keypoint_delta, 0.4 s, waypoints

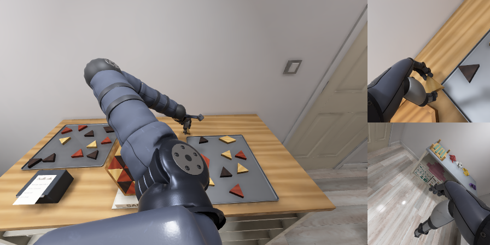R 577 183 -202, 0 100 0, 98 0 18, 96, tips 15 -12 123, 21 106 124, 4 106 125, -13 107 122, -28 104 102. L 17 524 620, 1 100 4, -26 4 -97, 36, tips 15 -21 124, 24 -71 125, 6 -72 125, -10 -42 56, -22 -41 51. Base. Head 80 37. Camera 604, 0 61 80, 100 0 0

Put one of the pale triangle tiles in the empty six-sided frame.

R500500500 L403505527512499515487499490t500490498i499505499m500505498r499501501l501501501 B500500500 E500500
